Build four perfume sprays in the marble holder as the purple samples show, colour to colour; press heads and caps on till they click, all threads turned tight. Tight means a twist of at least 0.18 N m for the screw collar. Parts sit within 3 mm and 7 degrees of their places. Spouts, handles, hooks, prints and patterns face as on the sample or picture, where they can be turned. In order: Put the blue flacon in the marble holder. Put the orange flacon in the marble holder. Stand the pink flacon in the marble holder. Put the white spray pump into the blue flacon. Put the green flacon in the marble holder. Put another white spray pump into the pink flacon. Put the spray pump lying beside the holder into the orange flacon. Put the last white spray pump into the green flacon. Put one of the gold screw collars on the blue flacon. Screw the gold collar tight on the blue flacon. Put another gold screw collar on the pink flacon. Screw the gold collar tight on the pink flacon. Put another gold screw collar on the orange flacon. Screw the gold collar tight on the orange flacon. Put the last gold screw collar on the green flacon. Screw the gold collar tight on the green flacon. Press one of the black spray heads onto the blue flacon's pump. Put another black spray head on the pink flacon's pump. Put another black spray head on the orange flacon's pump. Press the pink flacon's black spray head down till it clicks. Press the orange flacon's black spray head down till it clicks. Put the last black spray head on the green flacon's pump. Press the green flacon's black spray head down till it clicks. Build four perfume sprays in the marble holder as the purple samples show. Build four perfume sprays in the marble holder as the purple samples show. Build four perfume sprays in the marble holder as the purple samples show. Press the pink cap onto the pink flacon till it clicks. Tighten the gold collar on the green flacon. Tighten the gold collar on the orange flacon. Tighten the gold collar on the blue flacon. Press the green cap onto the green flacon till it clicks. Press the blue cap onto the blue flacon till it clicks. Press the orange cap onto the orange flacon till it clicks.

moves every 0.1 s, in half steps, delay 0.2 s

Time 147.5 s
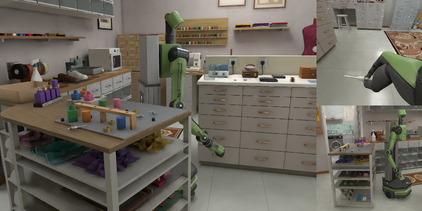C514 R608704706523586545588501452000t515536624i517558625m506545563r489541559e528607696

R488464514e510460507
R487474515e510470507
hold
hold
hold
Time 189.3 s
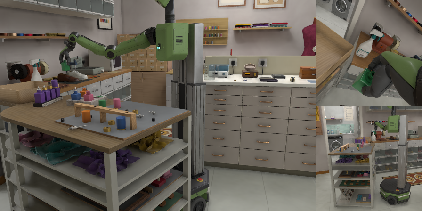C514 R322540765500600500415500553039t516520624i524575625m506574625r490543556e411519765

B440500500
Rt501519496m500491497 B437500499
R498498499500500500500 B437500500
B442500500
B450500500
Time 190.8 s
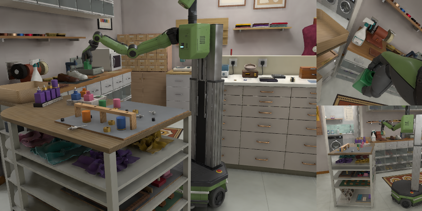C514 R359539776500600499411500546039t515520624i524574625m507573625r490543556e448519783

R501500496 B500500580
B500500581
Rt500519496 B500500581
B500500578
R500498500500500500500 B500500573
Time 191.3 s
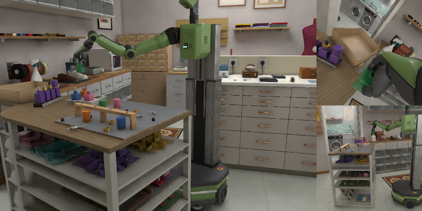C514 R362540720500600499402500521039t515520624i524574625m507573625r490543556e446519750

R500498500 B500500565
B500500555
R500498503 B500500544
R498498503 B500500532
R498498503 B500500518
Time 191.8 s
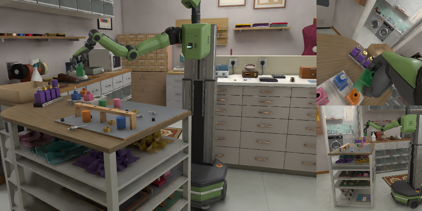C514 R378539671500600499400500496039t514520624i524574625m507573625r490543556e451519720

R498498503
R498498503
Rt503519496i499491499
hold
hold
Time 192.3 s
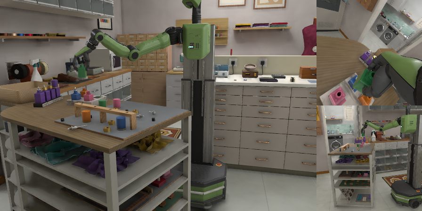C514 R383540659500600500400500490039t514520624i524574625m507573625r490543556e453519713

R509514504500506500500
R516530511500512500500
R527550521501520498500
R535560527501524498500
R541568531500526500500
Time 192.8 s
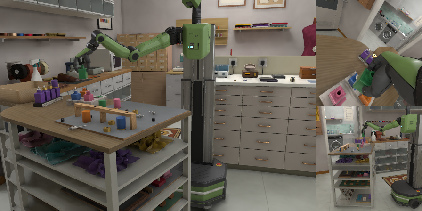C514 R384542661500600500400500494039t515520624i524574626m507573625r490543556e454522715

R543568533500526500500
R541564531500522500500
R537558528500518500500
R529550525500514500500
R522544520501512498500
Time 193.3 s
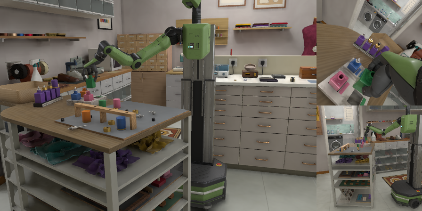C514 R394559668500600500401500516039t515520624i524574626m507573625r490543556e456535724

R517534514501508498500
R512526511500506500500
R508514506
hold
hold
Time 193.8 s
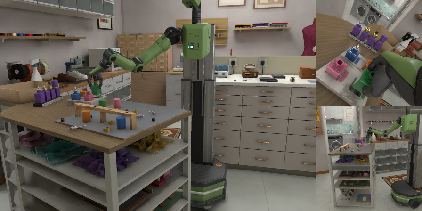C514 R399569673500600500403500525039t515520624i524574626m507573625r490543556e459542730

hold
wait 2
R501502498
R500508497497500500500
R501510496
R501510496497502500500
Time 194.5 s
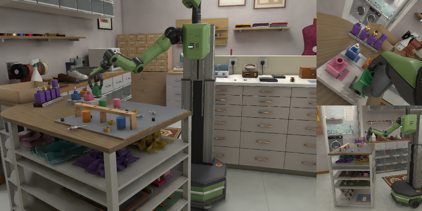C514 R400571673500600500403500525039t515520624i524574626m507573625r490543556e459542730

R501510498
R500510500499500502500
R500510500
R500510500
R503510500
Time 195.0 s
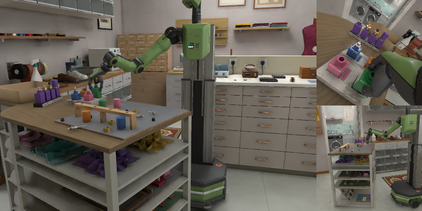C514 R399574672499600498403500526039t515520624i524574626m507573625r490543556e460543730

R501508498500500500500
R501508498
R500508500
R502510501
R500510500
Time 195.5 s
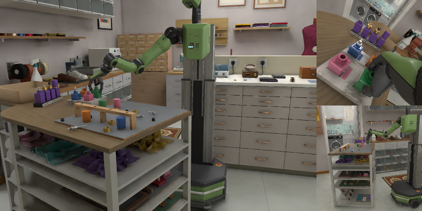C514 R400576672499600498403500526039t515520624i524574626m507573625r490543556e460544731

R500510500
R500510500500500500500
R500510500
R500508500
R502506501
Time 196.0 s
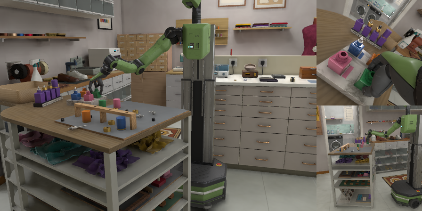C514 R399579672500600497403500526039t515520624i524574626m507573625r490543556e461545731

hold
hold
R500500500500500500500
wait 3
R500500500
hold
